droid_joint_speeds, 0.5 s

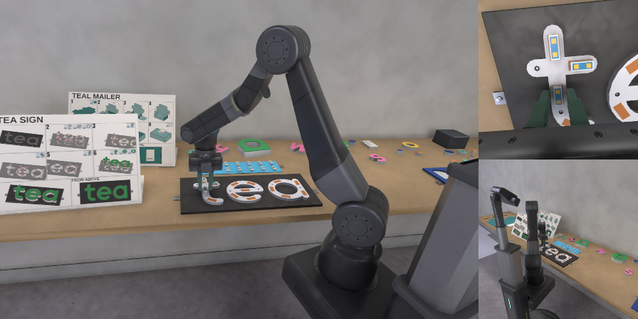R joints -35 42 86 0 53 50, 510 238 40, -1 -1 -100, -26 -97 1, 24. Torso joints 439. Base. Camera -324 547 586, 80 -42 -44, -43 -90 6

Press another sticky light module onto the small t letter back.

[0.27, 0.11, -0.35, 0.00, 0.25, -0.27, 0.76, 0.000, 0.000, 0.000, 0.000]
